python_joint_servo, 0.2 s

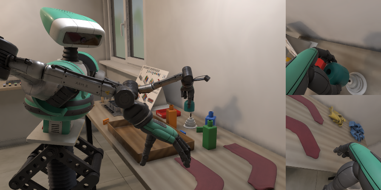R joints 46 128 -51 125 108 -32 6, 385 -460 195, 0 0 -100, 100 0 0, 96, tips 15 -12 123, 21 106 124, 4 106 125, -13 107 122, -28 104 102. L joints 65 17 -30 66 -3 -110 80, 645 299 130, 0 1 -100, -26 -97 -1, 52, tips 11 -14 124, 25 -79 125, 7 -82 125, -10 -43 56, -22 -41 51. Torso joints 223. Base. Camera 292 -1121 556, 6 97 -25, 100 -6 -2
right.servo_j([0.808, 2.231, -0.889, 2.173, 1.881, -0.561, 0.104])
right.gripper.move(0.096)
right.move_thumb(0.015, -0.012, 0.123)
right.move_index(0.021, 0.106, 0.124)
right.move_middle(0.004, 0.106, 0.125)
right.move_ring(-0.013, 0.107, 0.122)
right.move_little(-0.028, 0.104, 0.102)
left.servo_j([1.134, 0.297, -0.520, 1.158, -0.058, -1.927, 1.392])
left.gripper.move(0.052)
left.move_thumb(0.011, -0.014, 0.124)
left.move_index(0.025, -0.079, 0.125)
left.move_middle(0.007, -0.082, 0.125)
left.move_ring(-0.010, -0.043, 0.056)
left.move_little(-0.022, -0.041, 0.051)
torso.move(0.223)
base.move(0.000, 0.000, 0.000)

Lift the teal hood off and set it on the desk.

right.servo_j([0.805, 2.231, -0.890, 2.174, 1.878, -0.559, 0.106])
left.servo_j([0.990, 0.488, -0.487, 1.367, 0.089, -1.776, 1.182])
left.gripper.move(0.037)
left.move_thumb(0.013, -0.037, 0.120)
left.move_index(0.023, -0.069, 0.124)
left.move_middle(0.007, -0.070, 0.123)
left.move_little(-0.021, -0.040, 0.052)
